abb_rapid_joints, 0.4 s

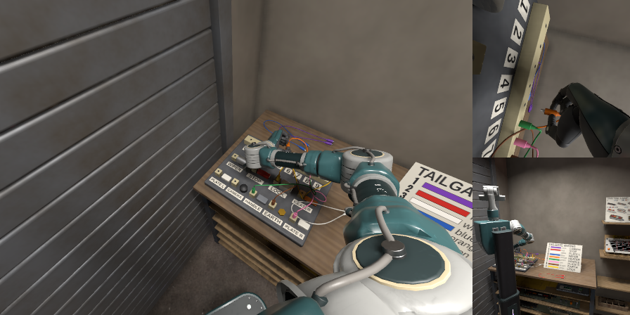R joints 43 49 -75 79 -5 -92 48, 524 -467 962, -28 -84 -45, 94 -34 5, 1, tips 14 35 106, 19 57 107, 6 45 62, -10 43 55, -23 42 50. Torso joints 879. Base. Head -25 52. Camera 122 -37 1593, 56 -26 -79, -42 -91 0
MoveAbsJ [43.3,48.7,-75.1,79.1,-4.5,-91.6,47.6], vmax, fine, tool0;
g_MoveTo 0.9;
Set_thumb [14.2,35.0,105.6];
Set_index [18.6,56.7,107.1];
Set_middle [6.2,45.0,61.9];
Set_ring [-10.3,43.1,55.2];
Set_little [-22.6,41.6,50.3];
Set_torso [879.0];
Set_base [0.0,0.0,0.0];
Set_head [-25.0,51.9];

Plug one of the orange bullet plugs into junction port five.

MoveAbsJ [40.5,45.0,-77.1,73.3,-10.6,-90.7,56.5], vmax, fine, tool0;
g_MoveTo 0.0;
Set_thumb [15.2,41.0,102.6];
Set_index [20.6,49.6,103.1];
Set_middle [6.2,45.0,62.9];
Set_ring [-10.4,43.2,55.0];
Set_little [-22.2,41.5,50.3];
